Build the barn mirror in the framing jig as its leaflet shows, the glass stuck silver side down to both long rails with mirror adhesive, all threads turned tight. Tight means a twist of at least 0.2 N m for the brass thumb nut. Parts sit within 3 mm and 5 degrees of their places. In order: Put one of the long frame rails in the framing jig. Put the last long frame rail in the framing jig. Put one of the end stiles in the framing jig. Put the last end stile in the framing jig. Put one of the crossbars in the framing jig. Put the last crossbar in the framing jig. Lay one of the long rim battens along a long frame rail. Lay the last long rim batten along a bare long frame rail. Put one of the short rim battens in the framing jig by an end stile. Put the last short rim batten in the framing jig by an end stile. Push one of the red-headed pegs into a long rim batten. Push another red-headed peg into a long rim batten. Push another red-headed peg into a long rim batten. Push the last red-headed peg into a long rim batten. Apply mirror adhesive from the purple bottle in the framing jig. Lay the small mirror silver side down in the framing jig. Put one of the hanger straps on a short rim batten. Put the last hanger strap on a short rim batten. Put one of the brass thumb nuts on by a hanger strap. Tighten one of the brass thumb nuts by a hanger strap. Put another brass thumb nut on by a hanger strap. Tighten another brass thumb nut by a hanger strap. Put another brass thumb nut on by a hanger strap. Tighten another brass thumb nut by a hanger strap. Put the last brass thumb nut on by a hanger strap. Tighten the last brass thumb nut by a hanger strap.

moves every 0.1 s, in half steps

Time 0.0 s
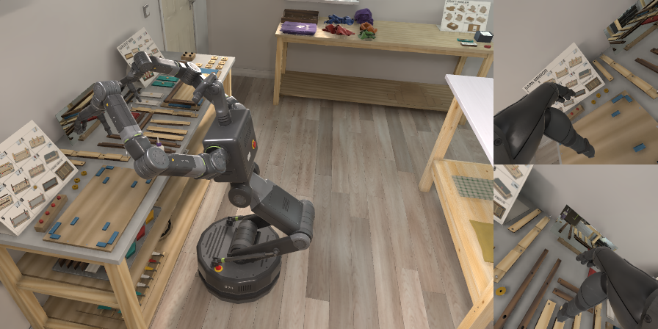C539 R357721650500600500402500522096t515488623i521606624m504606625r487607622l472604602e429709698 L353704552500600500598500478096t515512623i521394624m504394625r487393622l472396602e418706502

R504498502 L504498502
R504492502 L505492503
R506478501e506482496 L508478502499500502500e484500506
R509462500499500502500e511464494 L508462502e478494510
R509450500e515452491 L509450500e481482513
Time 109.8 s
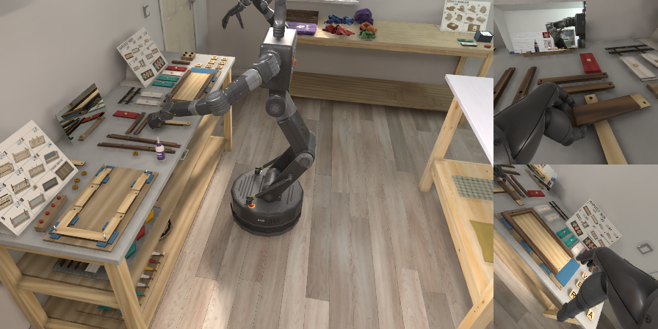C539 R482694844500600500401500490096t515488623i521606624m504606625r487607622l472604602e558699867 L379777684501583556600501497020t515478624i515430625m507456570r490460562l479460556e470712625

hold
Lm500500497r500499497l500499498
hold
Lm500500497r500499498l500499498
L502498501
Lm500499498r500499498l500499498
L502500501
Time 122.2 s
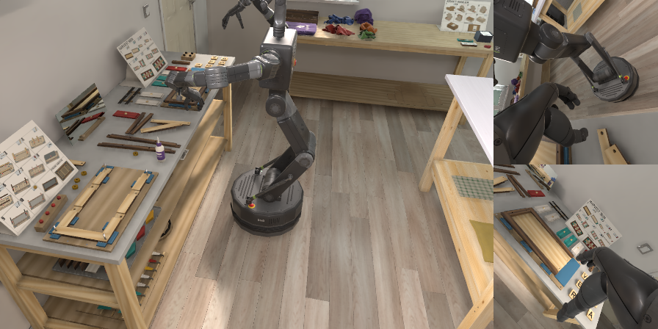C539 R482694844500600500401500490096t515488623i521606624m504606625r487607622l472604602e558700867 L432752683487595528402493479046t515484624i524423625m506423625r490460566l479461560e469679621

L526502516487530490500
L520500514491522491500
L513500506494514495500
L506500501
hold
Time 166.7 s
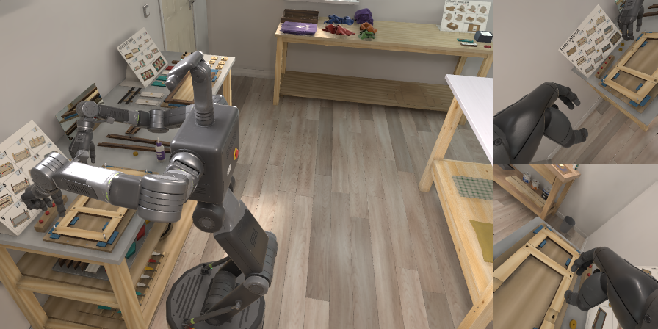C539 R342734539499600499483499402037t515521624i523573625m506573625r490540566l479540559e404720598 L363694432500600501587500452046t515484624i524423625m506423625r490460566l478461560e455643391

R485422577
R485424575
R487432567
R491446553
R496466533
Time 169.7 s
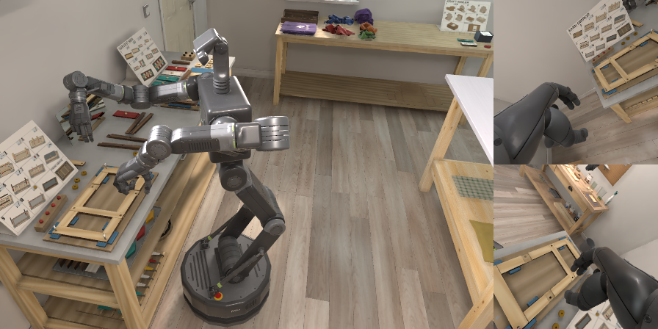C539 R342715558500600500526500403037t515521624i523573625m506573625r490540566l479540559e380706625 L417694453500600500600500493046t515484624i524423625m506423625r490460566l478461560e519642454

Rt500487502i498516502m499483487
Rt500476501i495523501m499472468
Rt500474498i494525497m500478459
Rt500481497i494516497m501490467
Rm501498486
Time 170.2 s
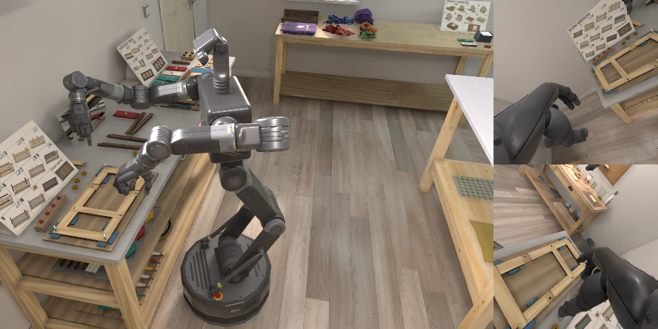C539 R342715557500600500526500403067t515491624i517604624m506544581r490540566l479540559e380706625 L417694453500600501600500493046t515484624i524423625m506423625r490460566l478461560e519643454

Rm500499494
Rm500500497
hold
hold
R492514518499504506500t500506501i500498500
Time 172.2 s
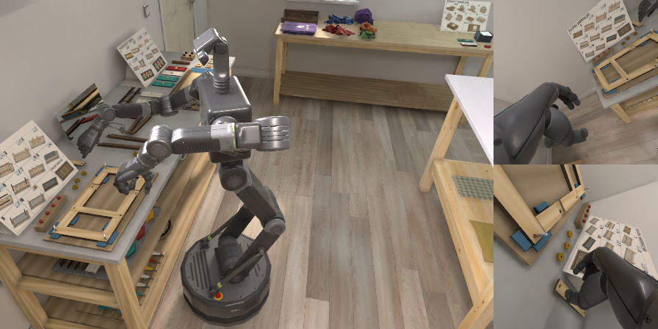C539 R313766596449585511480500402019t515523624i515570625m506543573r490540566l479540559e403736657 L417694453500600501600500493046t515484624i524423625m506423625r490460566l478461560e519643454

Rt500499500i500501500m500500501r500500501l500499500
Rt500497501r500500501
hold
hold
R500498500
R501498498
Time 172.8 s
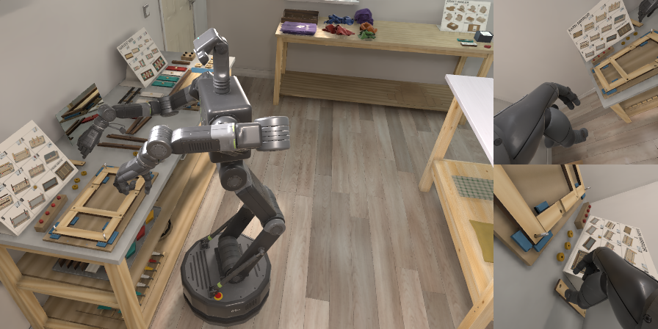C539 R313766595449585511480500402019t515523625i515571625m506543574r490540566l478539559e403736657 L417694453500600501600500493046t515484624i524423625m506423625r490460566l478461560e519643454

hold
hold
hold
R492512503
R484526506
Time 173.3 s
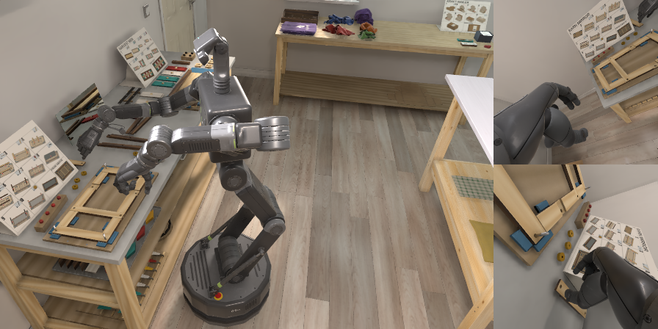C539 R312768595449585511480500402019t515523625i515571625m506543574r490540566l478539559e403736657 L417694453500600501600500493046t515484624i524423625m506423625r490460566l478461560e519643454

R477540507498500499500
R472548507
R473544505
R478534505
R485524504
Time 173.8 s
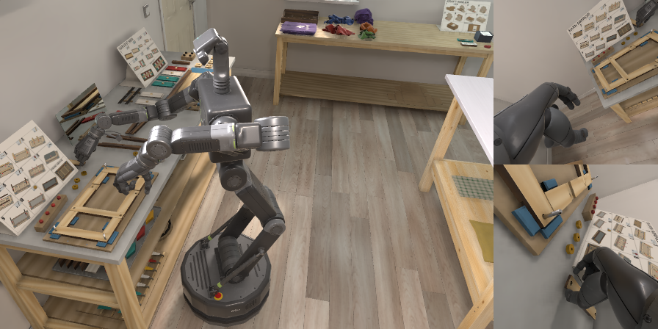C539 R306778597449585510480500402019t515523625i515571625m506543574r490540566l478539559e401737651 L417694453500600501600500493046t515484624i524423625m506423625r490460566l478461560e519643454

R491518505
R495512502
R495508502
hold
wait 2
Rt500507500i500496500
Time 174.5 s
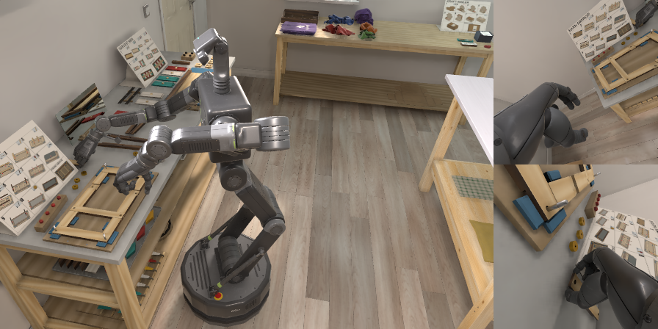C539 R304781597449585510480500402019t515523625i515571625m506543574r490540566l478539559e400738650 L417694453500600501600500493046t515484624i524423625m506423625r490460566l478461560e519643454

hold
Rt500506500i500496500
Rt500503499i500498499
Rt500506498i500493498m500500498r500500498l501501499
Rt500507498m500500497r500500497l501501497
Ri501493499m500500497r500500497
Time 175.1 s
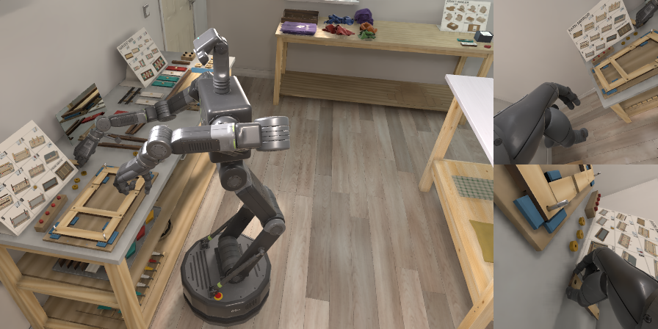C539 R305781597449585510480500402013t515528624i515569625m506543572r490540564l479540557e400738650 L417694453500600501600500493046t515484624i524423625m506423625r490460566l478461560e519643454

Rm500500497r500500497l500500498
Rm500500497r500500497l500500498
Rm500500497r500500497l500500498
hold
R505498503m500500497r500501498l500501498
R511498505
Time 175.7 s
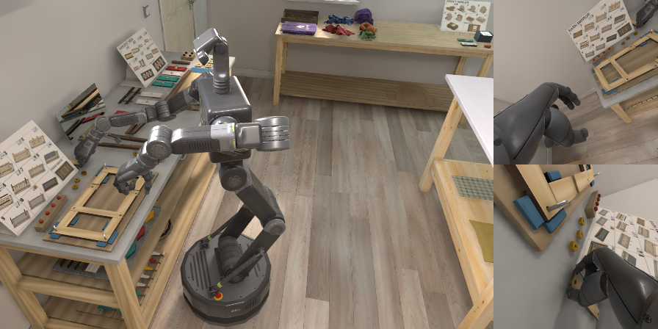C539 R305781597449585510480500402013t515528624i516569625m506543567r490540559l479540554e401738650 L417694453500600501600500493046t515484624i524423625m506423625r490460566l478461560e519643454

R524498509
R539498511t501507498m500501498r500501499l500501499
R554498516
R564498518
R570500521
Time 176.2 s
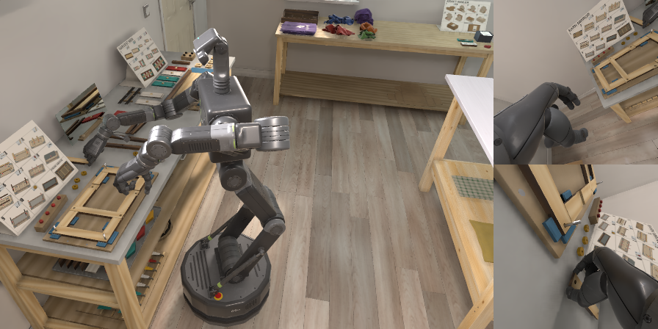C539 R316781600449585510480500402013t515528624i516569625m506544564r490542558l478541552e409740659 L417694453500600501600500493046t515484624i524423625m506423625r490460566l478461560e519643454

R574500521
R572498520
R574500521
R566500519
R558500518
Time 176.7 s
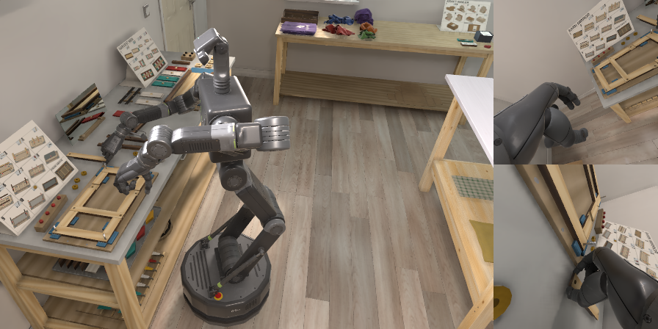C539 R334781605449585510480500402013t515528624i516569625m506544564r490542558l478541552e422740673 L418694453500600501600500493046t515484624i524423625m506423625r490460566l478461560e519643454

R543500511
R530500507
R515498505
R505500503
hold
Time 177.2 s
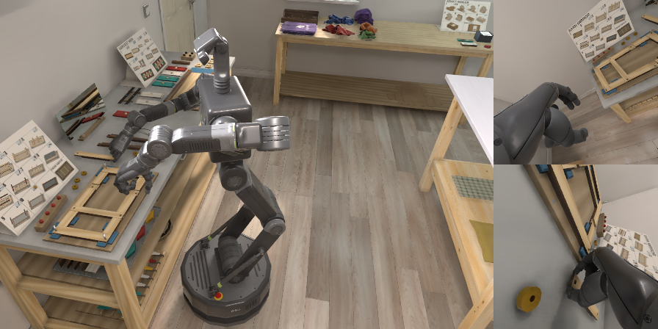C539 R343781607449585510480500402013t515528624i516569625m506544564r490542558l478541552e427738678 L418694453500600501600500493046t515484624i524423625m506423625r490460566l478461560e519643454

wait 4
R497500501
hold
hold
R500500500
Rt501505499i500495499
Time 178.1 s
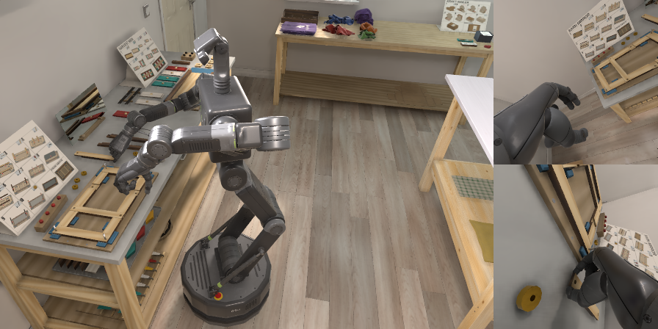C539 R342781607449585510480500402014t515528624i516569625m506544564r490542558l478541552e427739678 L418694453500600500600500493046t515484624i524423625m506423625r490460566l478461560e519643454

Rt500502500i500498500
Rt500499500i500501500
Rt500499500i500501500
Rt500498500i500502500
Rt500498500i500502500
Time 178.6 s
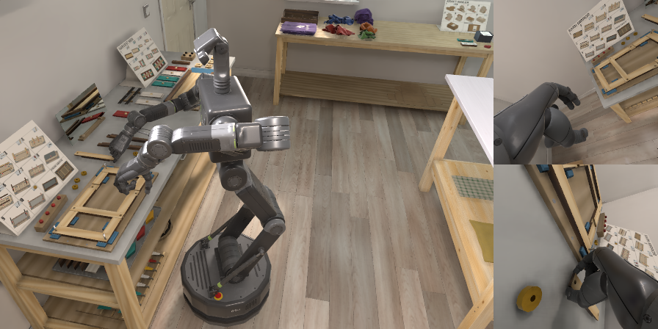C539 R342781607449585510480500402017t515526624i515571626m506544564r490542558l478541552e427739678 L418694453500600500600500493046t515484624i524423625m506423625r490460566l478461560e519643454

Rt500494500i500505500m500500502r500500501l500499501
Ri500503500m500499505r500500503l500499504
Rt500496500m500499507r500500504
Rt500498500m500500506r500500504l500500503
Rm500500504r499500503
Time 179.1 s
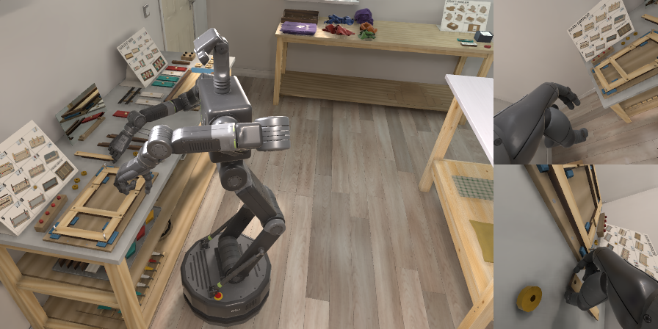C539 R342781607449585510480500402024t515520624i515574626m506543571r490541562l478540556e427739678 L418694453500600500600500493046t515484624i524423625m506423625r490460566l478461560e519643454

Rm500500503l500500502
Rr500500502
hold
Rr500499501
R499498502r500499501l501499501
R500486500
R496470500
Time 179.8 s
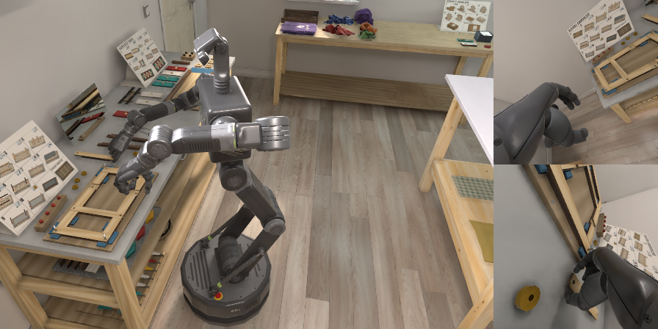C539 R342779607449585510480500402024t515520624i515574626m506543574r490540566l479539559e427738678 L418694453500600500600500493046t515484624i524423625m506423625r490460566l478461560e519643454

R483454503499500493500l500499501
R469446506497500483500
R449454510495500473500
R435468512494500466500
R429476511494500464500
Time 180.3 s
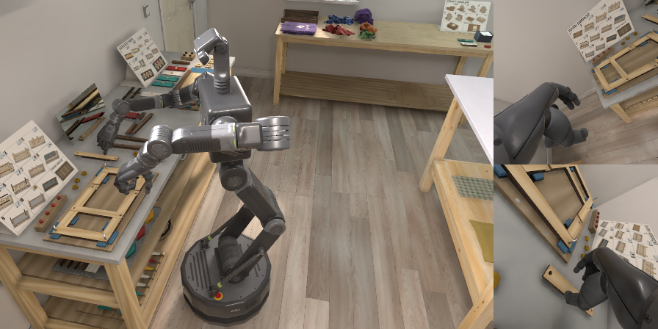C539 R333769609464593507480500402024t515520624i515574626m506543574r490540566l478539560e415733674 L418694453500600500600500493046t515484624i524423625m506423625r490460566l478461560e519643454

R429476511493500464500
R431476512493500464500
R434476514494500464500
R447482511495502472500
R461486508496502480500
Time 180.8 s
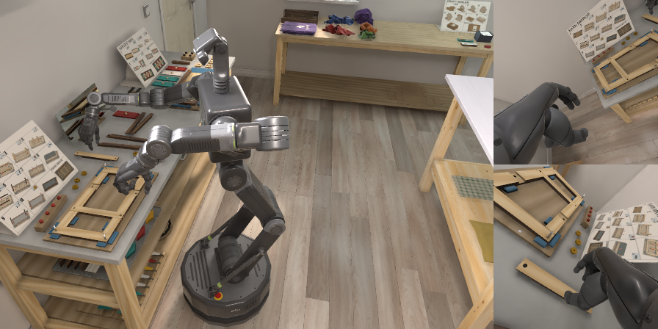C539 R316764612497600501480500402024t515520624i515574626m506543574r490540566l478539560e394724655 L417694453500600500600500493046t515484624i524423625m506423625r490460566l478461560e519643454

R480492506498500490500
hold
hold
hold
hold
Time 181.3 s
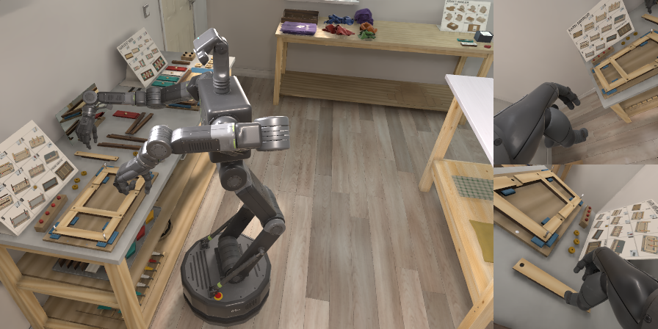C539 R315763612500600500481500402024t515520624i515574626m506543574r490540566l478539560e391721651 L417694453500600500600500493046t515484624i524423625m506423625r490460566l478461560e519643454

hold
R502500501
R504498502
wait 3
Rt500499500i500502500m500500501
Rt500492501i501509501m499501511
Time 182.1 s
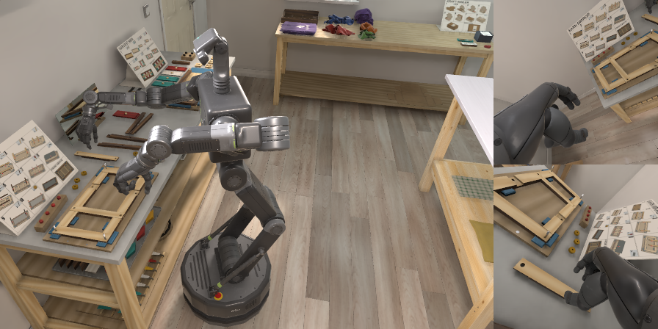C539 R315763612500600500480500402024t515519624i515575626m506543574r490540566l478539560e391721652 L417694453500600501600500493046t515484624i524423625m506423625r490460566l478461560e519643454

Rt500481501i504519501m498513533
Rt500474499i504525499m498544546
Rt500477498i506520498m501557536
Ri505511498m502545515
Rm502523501
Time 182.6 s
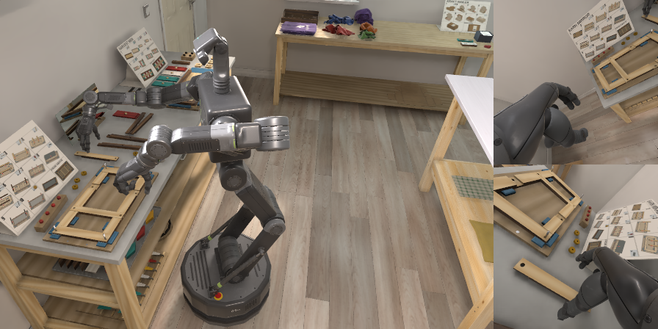C539 R315763612500600500480500402096t515489623i522605625m506598626r490540566l478539560e391721652 L417694453500600501600500493046t515484624i524423625m506423625r490460566l478461560e519643454

hold
hold
Rt500510501i500495501m500494500
Rt500515501i500489501m500488500
Rt500514500i500487500m500488500
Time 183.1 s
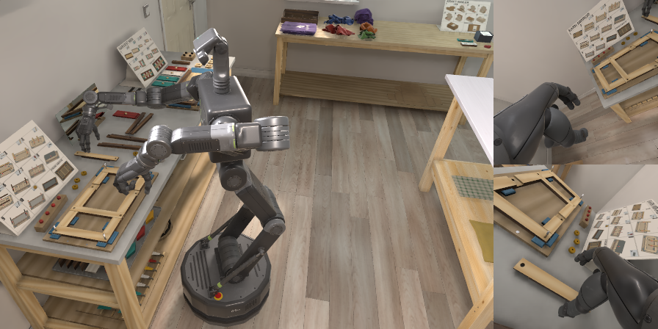C539 R315763612500600500480500402086t515497624i523599626m506599625r490540566l478539560e391721652 L417694453500600501600500493046t515484624i524423625m506423625r490460566l478461560e519643454

Rt500512500i500489500m500488500
Rt500513500i500489500m500488500
Rt500514500i500488500m500488500
Rt500511500i500489500m500488500
Rt500503500m500494500
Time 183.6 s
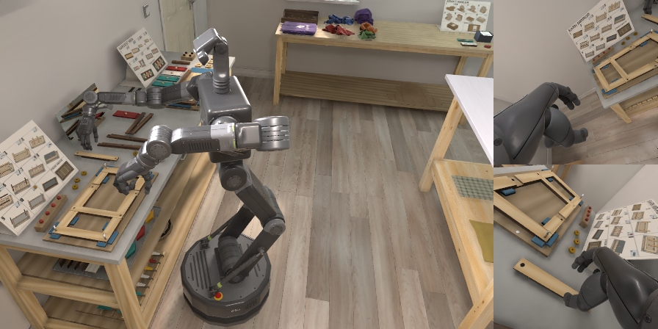C539 R315763612500600500480500402050t515516624i523581625m506581625r490540566l478539560e391721652 L417694453500600501600500493046t515484624i524423625m506423625r490460566l478461560e519643454

Rt500502500i500495500m500495500
Ri500498500m500498500
Rt501517497i500491499m500491498r500500498l501501498
Rt501500500i500499500m500499500r500500501l501500500
Rt501512498i500492499m500493499r500500499l500500499
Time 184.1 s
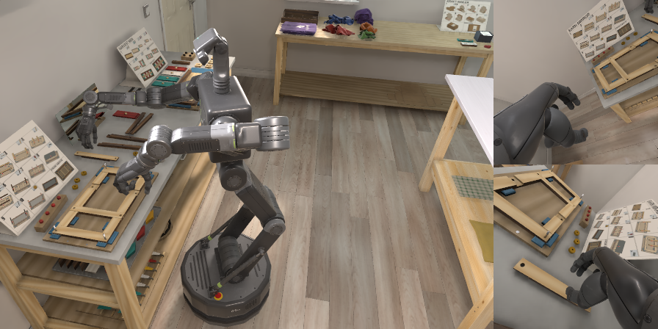C539 R315763612500600500480500402028t516527623i523571625m506571624r490540565l479539559e391721652 L417694453500600501600500493046t515484624i524423625m506423625r490460566l478461560e519643454

Rt499493501i500503500m500503501r500500501l500500501
Rt499494501
Rm500504501
hold
hold
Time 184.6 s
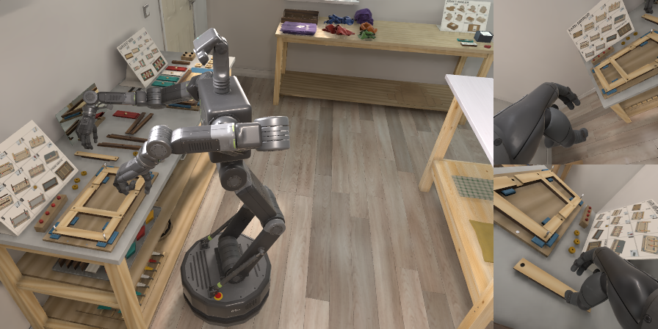C539 R315763612500600500480500402038t515521624i523574625m506573625r490540566l479539560e391721652 L417694453500600501600500493046t515484624i524423625m506423625r490460566l478461560e519643454

R499516502500502500500
R499534502
R501552503
R500560504
R501554503500502500500
